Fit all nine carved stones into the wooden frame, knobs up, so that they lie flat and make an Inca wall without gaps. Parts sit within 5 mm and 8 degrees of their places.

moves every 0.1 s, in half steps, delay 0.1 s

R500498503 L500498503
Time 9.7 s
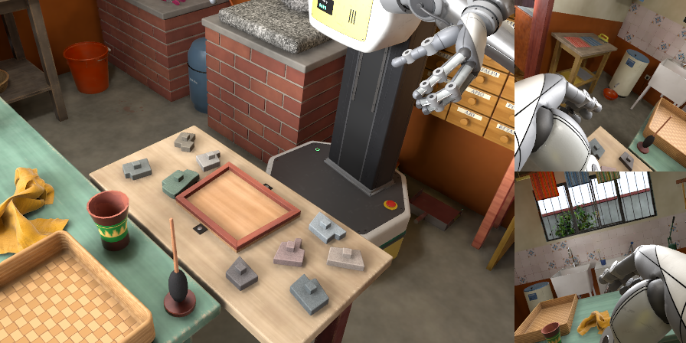C539 R467589526509551415414461468104t509490633i525612635m507613635r489613631e448611647 L568589425417556494490495599104t509510633i525388635m506387635r489387631e672616458

Li499500500m500502500
Li497500500m499521498r500511501
Li494500500m499547484r499545493
Li493500500m500557458r499563468
Lm501540454r500552443
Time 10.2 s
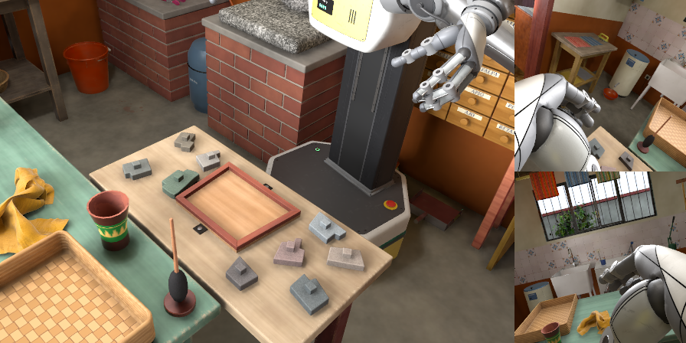C539 R467589526509552415414461468104t509490633i525612635m507613635r489613631e448611648 L567589425417556495490495599093t509510633i522388635m506413631r488406632e672616458

Lm501516468r500523450
Lr501504474
Lm500501493
Lt500498501i499501500r501500498
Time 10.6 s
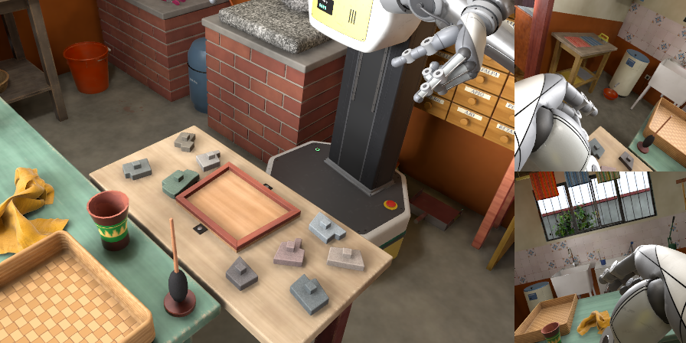C539 R467589526509552415414461468104t509490633i525612635m507613635r489613631e448611648 L567589425417556495490495599073t509510633i517389635m506453584r488457572e672616458

L489506495500496497500t501494501i500504501
L467518485500490492500t502491501i500507501
L440532476500482486500t502490500i500507499
L419542472501476482500i500504499
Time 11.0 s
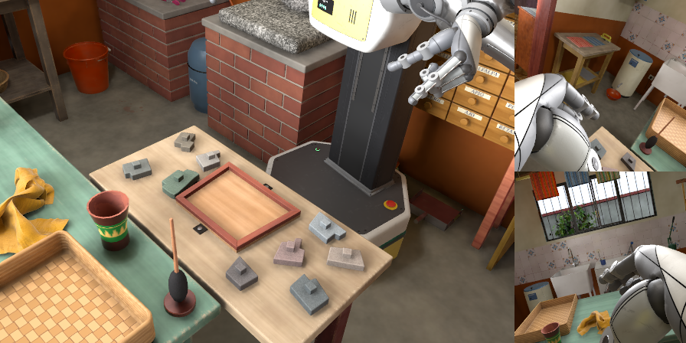C539 R467589526509552415414461468104t509490633i525612635m507613635r489613631e448611648 L565591424419558492487495599064t509505634i517397637m506453580r489457571e671613455

L419544472502476483500i500503498
L433536478501478484500t501498499i500504499
R503498503 L446532484502480486500t501495499i500507496e432386447
L450530486503482489500t502491496i500509493e424410452
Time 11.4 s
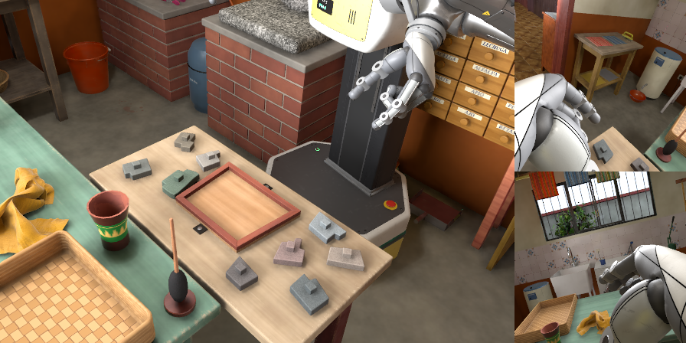C539 R466589526509552415414462468104t509490633i525612635m507613635r489613631e448611647 L549600417428567481471496596053t511497634i517403636m506453580r489457571e660590441

L454530484503482489500t502490493i499510490e410478450
L454530487504482487500t503490490i500510492e400544449
L450532491504484487500t502491492i500510495e393566453
L442542494505482486500t502490495i501510498e382550459
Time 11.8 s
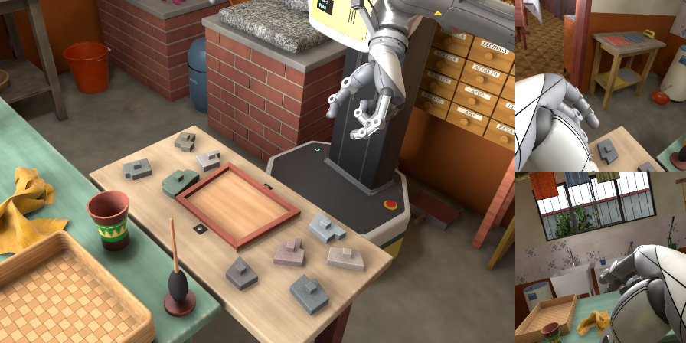C539 R467589526509552415414461468104t509490633i525612635m507613635r489613631e448610647 L540607414438574474458497591033t513485627i516417625m506453580r489457571e642583431

L428556498508476483500t502492499i501506500e362534463
L419568501509470481500i501505500e351518469
L418580505511470480500t500496500e352490478
L431584509509472481500t500497500i500503500e370476489
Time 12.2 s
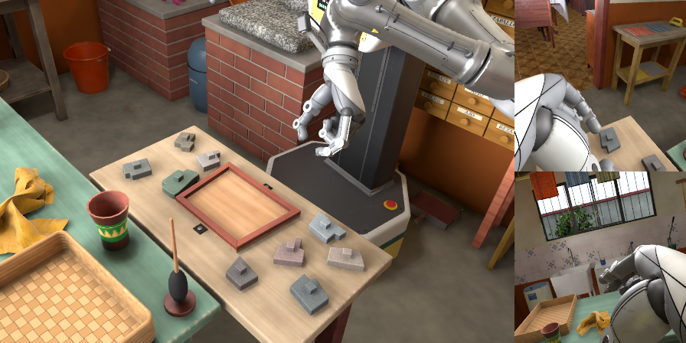C539 R467589526509552415414461468104t509490633i525612635m507613635r489613631e448611647 L524621412454583468441498581018t516474623i518427624m506453580r489457571e608590423

L451582511509476484500t501496500e394482499
L469574512507482490500t500497499i500504499m500500499e426498502
L485560510506490494500t500499500i500501500m500499500e456502503
L496536507t500499500e479498502
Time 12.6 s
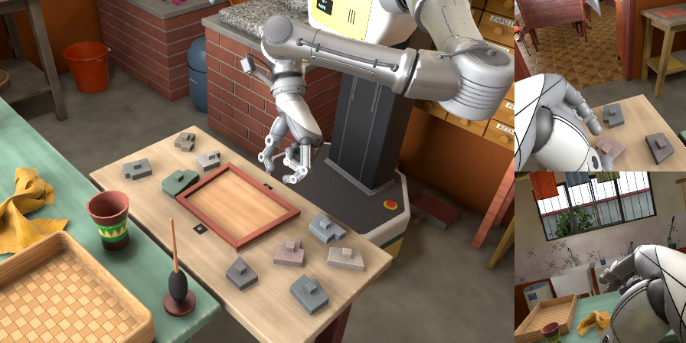C539 R466589526509552415414462468104t509490633i525612635m507613635r489613631e448611647 L515636414467588466430500571013t516471622i518429624m506453580r489457571e594588423

L502516504i500499500m500500501
hold
L503498500
hold
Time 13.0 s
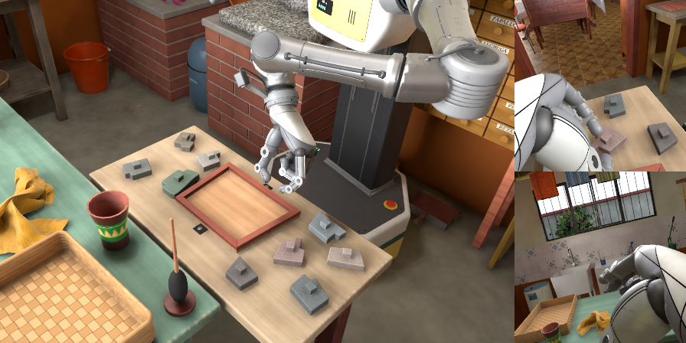C539 R467589526509551415414461468104t509490633i525612635m507613635r489613631e448611647 L514641415468589467429500570012t516470622i518429624m506453580r489457571e591588423

hold
hold
L503496503
hold
hold
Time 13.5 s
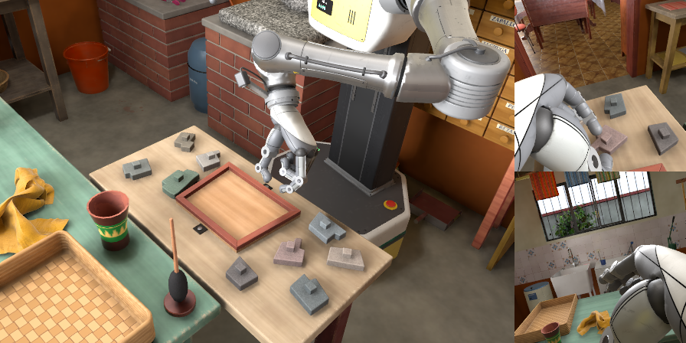C539 R467589526509551415414461468104t509490633i525612635m507613635r489613631e448611647 L514641415468589467429500570012t516470622i518429623m506453580r489457571e592588423

hold
L494506483e490490502
L485516464e484482502
L474528443e480474501
L470534430e479492502
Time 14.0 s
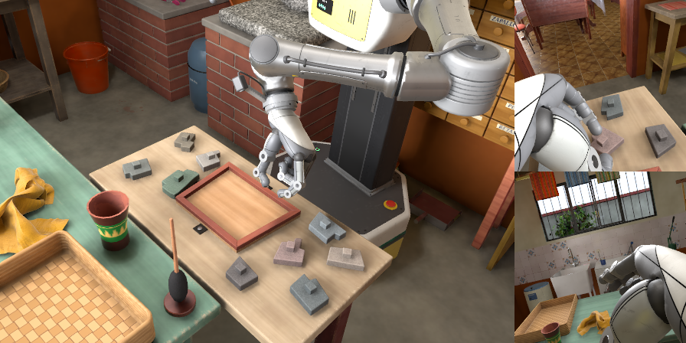C539 R467589526509551415414461468104t509490633i525612635m507613635r489613631e448611647 L512644410468589467428500570012t516470622i518429623m506453580r489457571e589584423

L467538424e477510503
L468544426
L471544434
L479542447
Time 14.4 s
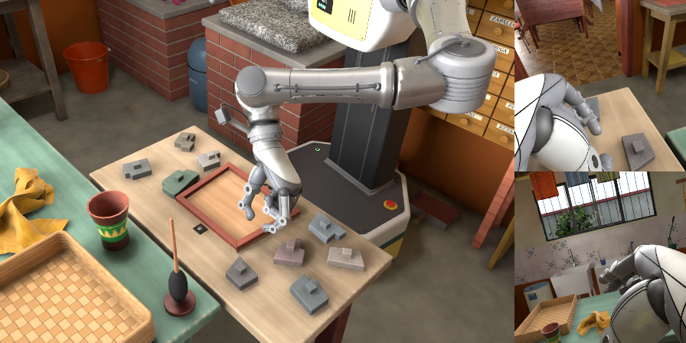C539 R466589526509551415414461468104t509490633i525612635m507613635r489613631e448610648 L506651396468589467428500570012t516470622i518429623m506453580r489457571e586586423

L485536464
L491528480
L497514494
L500504500
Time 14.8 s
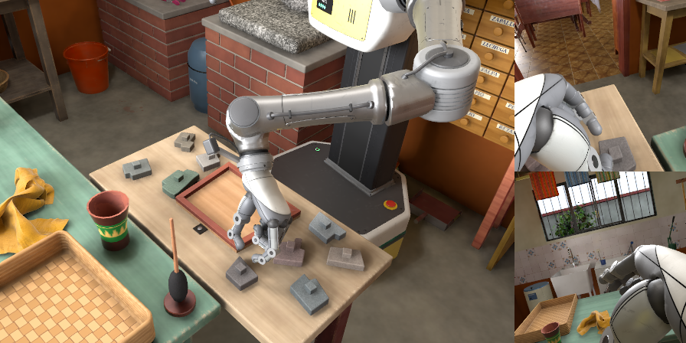C539 R466589526509551415414461468104t509490633i525612635m507613635r489613631e448610648 L502659387468589467428500570012t516470622i518429623m506453580r489457571e582591424

L501498501500500500500
L501498501
L500500500
L496506496
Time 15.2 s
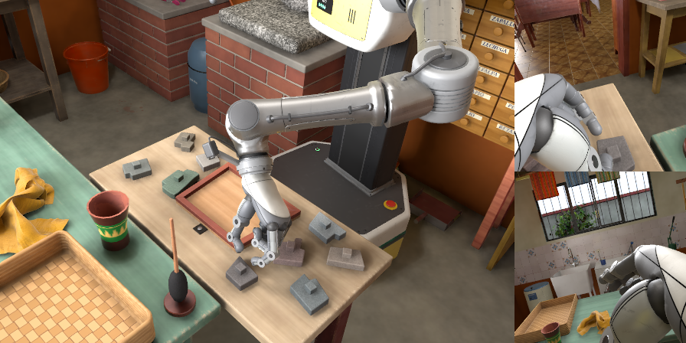C539 R467589526509551415414461468104t509490633i525612635m507613635r489613631e448610648 L502660387468589467428500570012t516470622i518429623m506453580r489457571e582591425

L491514492
L488520492
L491522492t500498500i500501500
L494518494t501495500i500505500
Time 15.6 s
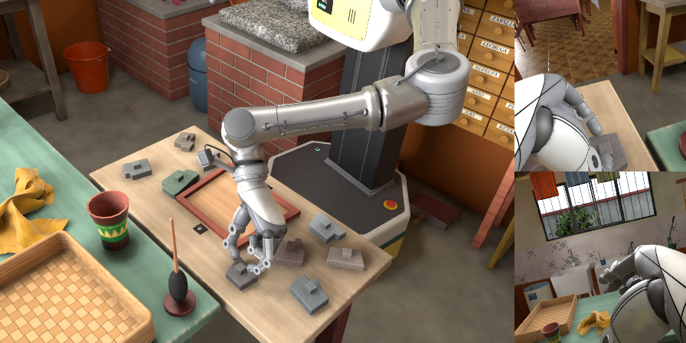C539 R466589526509551415414461468104t509490633i525612635m507613635r489613631e448610648 L500663386468589467428500570012t516470622i518429623m506453580r489457571e580592425

L499510499
Lt501495500i501505500
L501498501t501495500i501505500
Lt500501500i501505500
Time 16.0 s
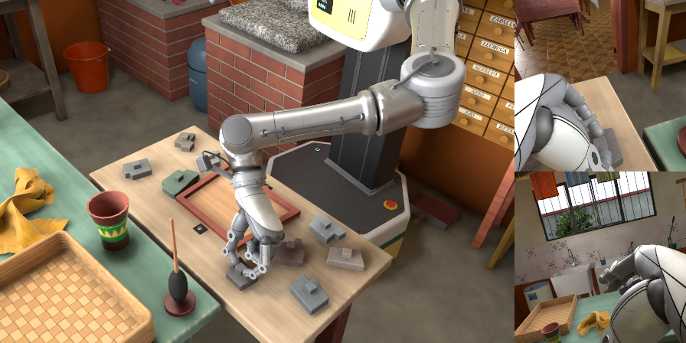C539 R467589526509551415414461468104t509490633i525612635m507613635r489613631e448610648 L500665385468589467429500570005t517465622i519433624m507453580r489457571e579594426

Lt500497499i500503498m500499500
Lt501491497i501508496m500500497r500499497
Lt502485494i502512493r500500497
Lt501485495i502513494m500500496r500500497
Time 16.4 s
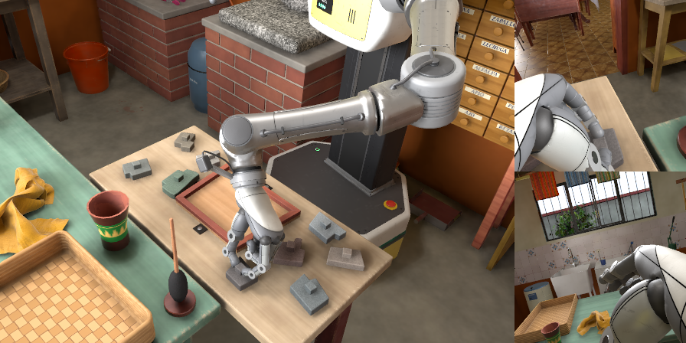C539 R466589526509551415414461468104t509490633i525612635m507613635r489613631e448610648 L500666385468589467429500570003t517464622i519435623m507453578r489456569e579594426

Lt501485495i502514494m500500497r500500497
L501494501t501485495m500500497r500500497
L501476501t501485495m500500497r500500497
L500456506t501485494m500500497r500499497
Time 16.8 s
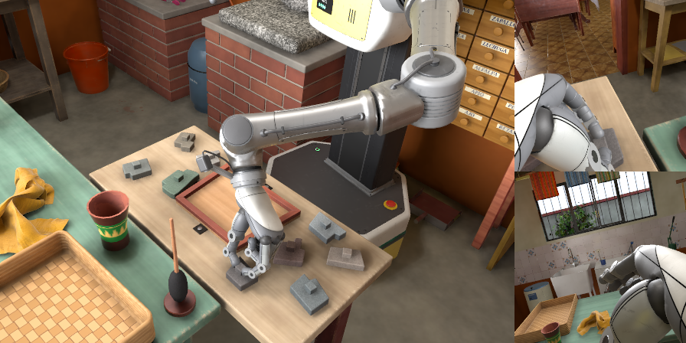C539 R466589526509551415414461468104t509490633i525612635m507613635r489613631e448610648 L500664385468589467429500570002t517463623i519436624m507453574r489456565e579593426

L499444530500498500500t501485494m500500497r500499497
L497446558t501486494m500500497r500499497
L492462584500496500500t501486494m500500497r500499498
L490482598500494500500t501486494m500499497r500499498
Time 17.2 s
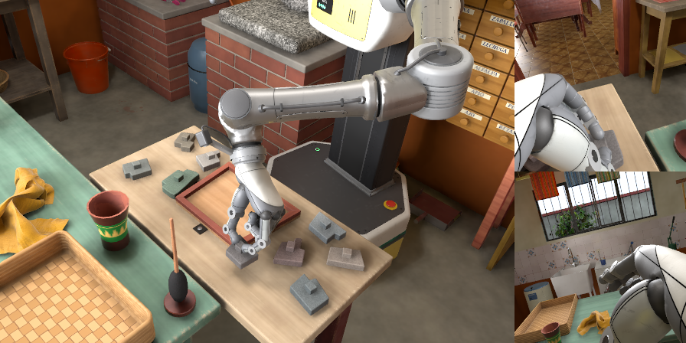C539 R467589526509551415414461468104t509490633i525612635m507613635r489613631e448610648 L499655392468589467428500569002t517463623i518436624m507453570r489455562e579589425

L490504598t501486494r500499499e459502511
L492518584501496499500t501486494m500499499r500499499e456490511
L497526555t501486494e463488509
L499526530t501486494e472502509
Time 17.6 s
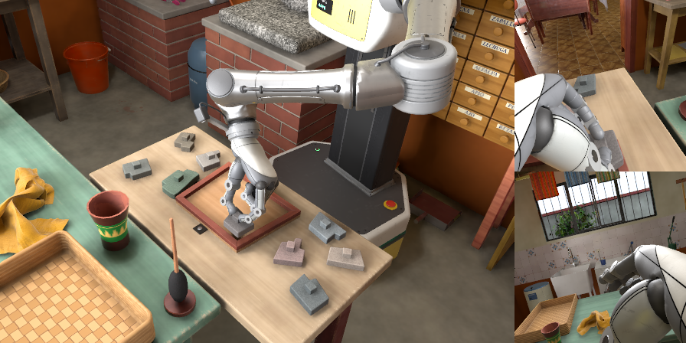C539 R466589526509551415414461468104t509490633i525612635m507613635r489613631e448611647 L497657410469589466426500567002t517463623i518436624m507452568r489454560e573588426

L500516511t501486494e487506505
L502506504t501486494
Lt501486494
Lt501486494
Lt501486494
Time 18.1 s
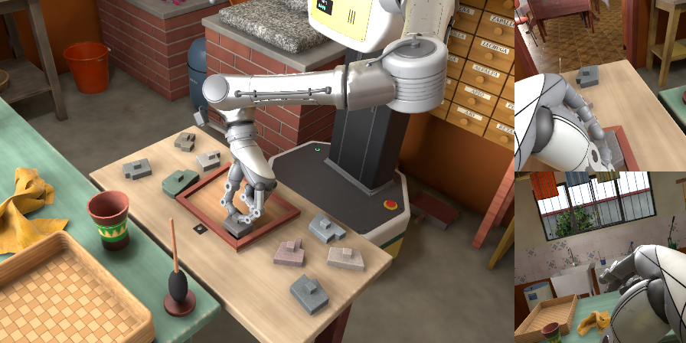C539 R466589526509551415414461468104t509490633i525612635m507613635r489613631e448611647 L497660412470589466425500567003t517463623i518436624m507452568r489454560e571588427

L502496504494500500500t501486494
L502494504490502499500t501486494
L502496504t501486494
L501500501t501486494
L501504501t501486494
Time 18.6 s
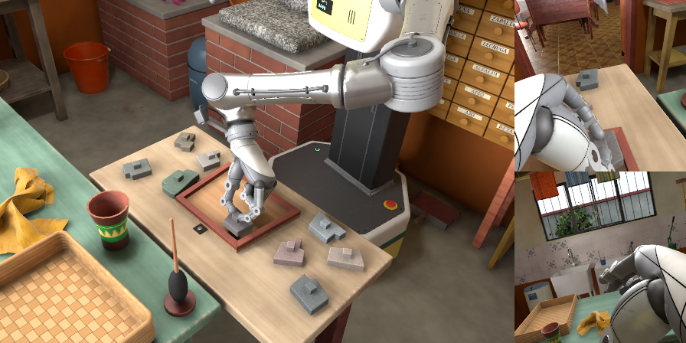C539 R466589526509551415414461468104t509490633i525612635m507613635r489613631e448611647 L497660413470588463426503567003t517463623i518436624m507452568r489454560e569588428

L501506499t501486494
L503508497t501486494
L501506496t501486494
L501506496t501486494
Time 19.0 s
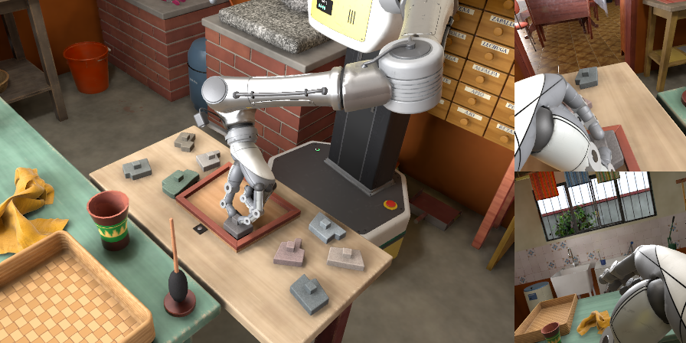C539 R466589526509551415414461468104t509490633i525612635m507613635r489613631e448611647 L497662412470588463426503567003t517463623i518436624m507452568r489454560e569589428

L501506499t501486494
L503506500t501486494
Lt501486494
Lt501485494
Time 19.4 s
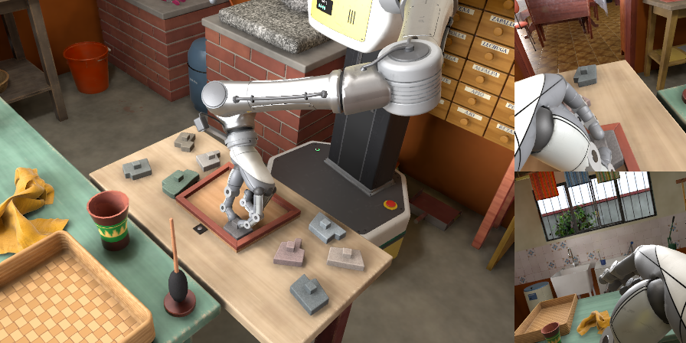C539 R466589526509551415414461468104t509490633i525612635m507613635r489613631e448611647 L497663412470588463426503567003t517463623i519436624m507452568r489454560e569590428

Lt501485494
Lt501487494i502512494
Lt500494498i501506498
Lt500501500i500500501
L500498500i500499500
Lt500501500
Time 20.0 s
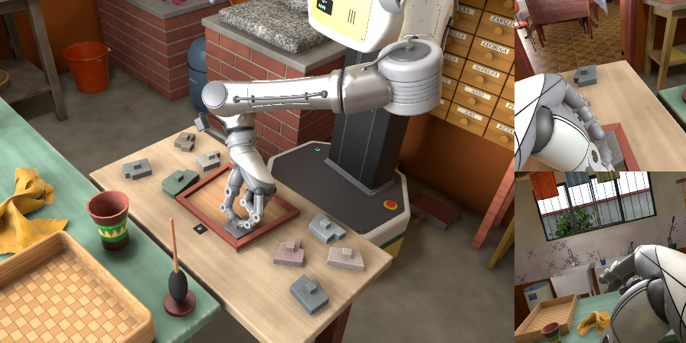C539 R466589526509551415414461468104t509490633i525612635m507613635r489613631e448611647 L497663412470588463426503567004t517464623i519435624m507452568r489454560e569590428

L501496501t500501500i500498500
L501494501t500502500i500497500
L501488501t499506500i499494500m500500502r500501502
L501484501m500501506r500501505
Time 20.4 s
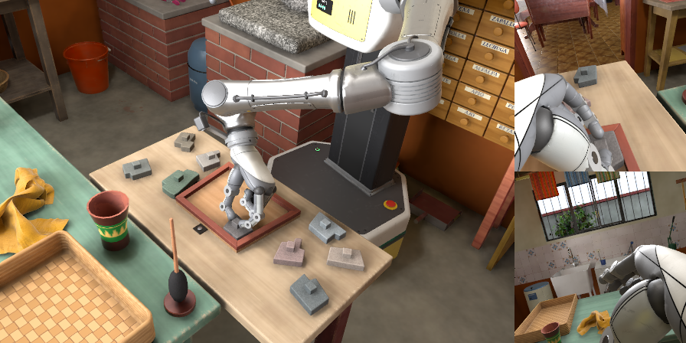C539 R466589526509551415414461468104t509490633i525612635m507613635r489613631e448611647 L497662412470588463426503567008t517466623i518432624m507452568r489454560e569589428

L501486501m500500506r500503507
Lm500500507r500502507
Lm500500506r500501506
Lm500501505
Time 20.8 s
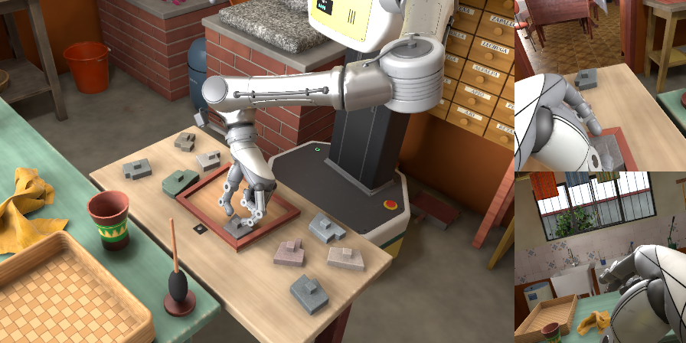C539 R466589526509551415414461468104t509490633i525612635m507613635r489613631e448611647 L497661412470588463426503567013t516470623i518428624m507453577r489457569e570588428

Lm500500502
L499486510499504499500m500500501
L492470523500510500500m500500501
L481466546500520500500
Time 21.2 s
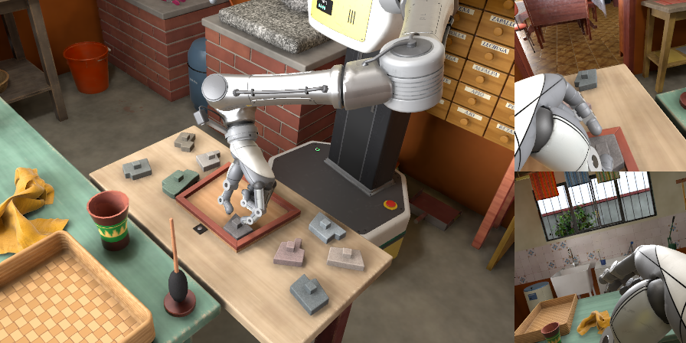C539 R466589526509551415414461468104t509490633i525612635m507613635r489613631e448611647 L497659413470588463427504569013t516470623i518428624m507453579r489456571e569588428

L475474567500530500500
L470486581500534500500
L467494584503536500500
L468498583503536500500
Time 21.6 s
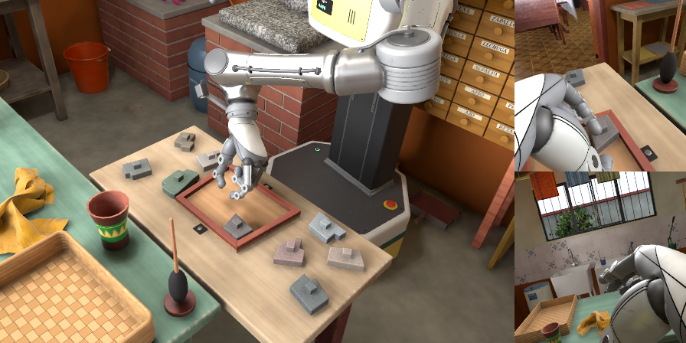C539 R466589526509551415414461468104t509490633i525612635m507613635r489613631e448611647 L490655429462588472446503584013t516470623i518428624m507453580r489456571e566584429

L467498582503536500500
L468500583501536499500
L467500582501536499500
L468500583503538500500
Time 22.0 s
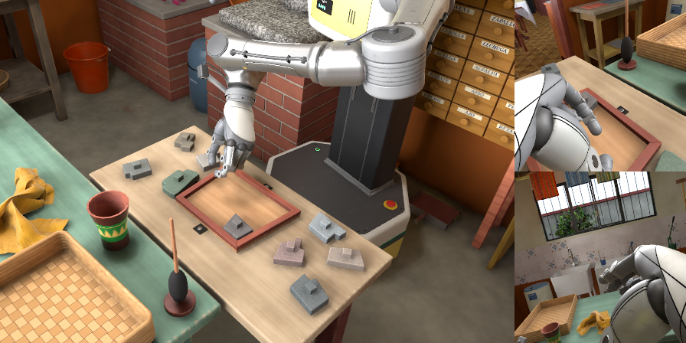C539 R466589526509551415414461468104t509490633i525612635m507613635r489613631e448611647 L483655447457589483469503595013t516470623i518428624m507453580r489456571e560584431

L467498582503538500500
L468498583501536499500
L468498583501536499500
L467500582503536500500
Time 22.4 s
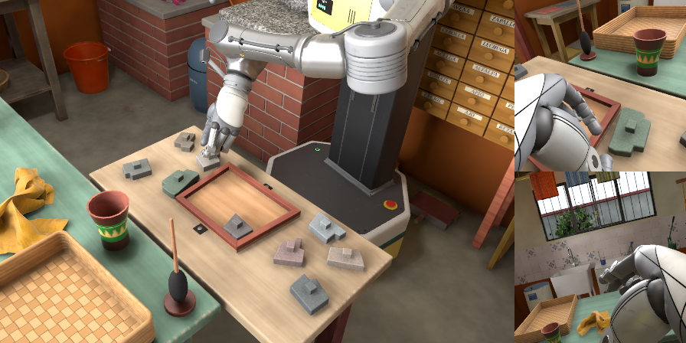C539 R466589526509551415414461468104t509490633i525612635m507613635r489613631e448611647 L476655462455589494491502600013t516470623i518428624m507453580r489456571e555584434

L467500582503536500500
L469504576501534499500
L474512569501532499500
L480520550501524499500
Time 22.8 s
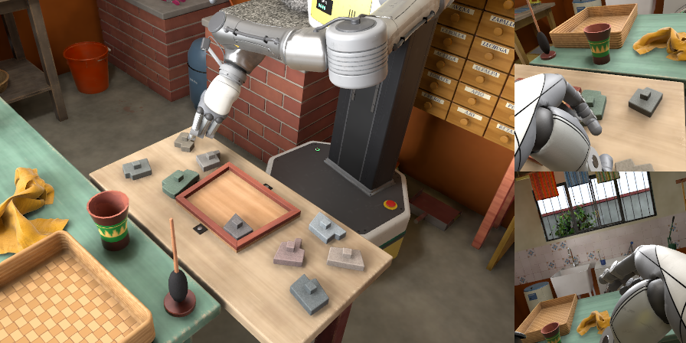C539 R466589526509551415414461468104t509490633i525612635m507613635r489613631e448611647 L470656479456590506516501599013t516470623i518428624m507453580r489456571e548584438

L488526530501514501500
L495520514501506501500
L502508504
hold
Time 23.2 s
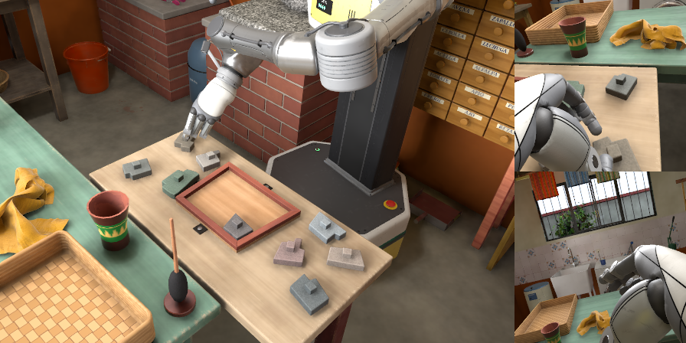C539 R466589526509551415414462468104t509490633i525612635m507613635r489613631e448611647 L467660485457590510525501597013t516470623i518428624m507453580r489456571e544587441

hold
L494506503
L486514506501498501500
L483520506501496501500
